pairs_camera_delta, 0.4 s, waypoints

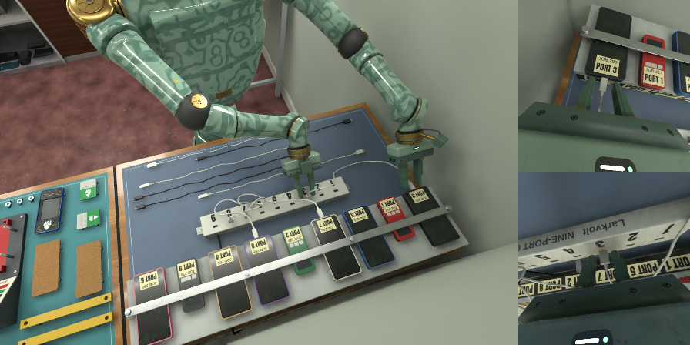R 150 64 843, 22 93 30, 96 -27 13, 29. L 441 26 778, 21 92 32, -96 27 -13, 32. Base. Camera 832, -1 -47 -88

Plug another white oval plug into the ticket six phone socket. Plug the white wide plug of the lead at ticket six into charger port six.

R: position x=-36 y=-93 z=-52 rotation rx=+8.1 ry=-21.8 rz=-4.4 | L: position x=-30 y=-77 z=+8 rotation rx=-0.5 ry=-6.9 rz=-13.6 grip=-1
